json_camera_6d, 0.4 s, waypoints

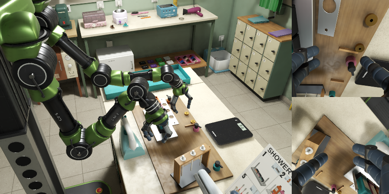R 45 166 1004, 4 81 59, -91 -22 36, 40, tips 0 -29 145, 12 28 147, -12 28 146. L 205 64 1401, 13 91 38, 92 -26 31, 66, tips 0 42 145, 12 -42 147, -12 -41 147. Base. Camera 1006, -3 -80 -59
{"right": {"position": [0.045, 0.166, 1.004], "rotation": [-0.421, 0.549, -0.722, -0.906, -0.222, 0.360], "gripper": 0.040, "thumb": [0.000, -0.029, 0.145], "index": [0.012, 0.028, 0.147], "middle": [-0.012, 0.028, 0.146]}, "left": {"position": [0.205, 0.064, 1.401], "rotation": [-0.381, -0.311, 0.871, 0.916, -0.258, 0.309], "gripper": 0.066, "thumb": [0.000, 0.042, 0.145], "index": [0.012, -0.042, 0.147], "middle": [-0.012, -0.041, 0.147]}, "base": [0.000, 0.000, 0.000]}

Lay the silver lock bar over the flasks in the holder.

{"right": {"position": [0.045, 0.166, 1.004], "rotation": [-0.417, 0.548, -0.725, -0.908, -0.221, 0.355], "gripper": 0.041, "thumb": [0.000, -0.029, 0.145], "index": [0.012, 0.029, 0.147], "middle": [-0.012, 0.029, 0.147]}, "left": {"position": [0.208, 0.089, 1.420], "rotation": [-0.379, -0.307, 0.873, 0.915, -0.266, 0.304], "gripper": 0.057, "thumb": [0.000, 0.040, 0.146], "index": [0.012, -0.040, 0.147], "middle": [-0.012, -0.039, 0.147]}, "base": [-0.001, -0.001, 0.000]}
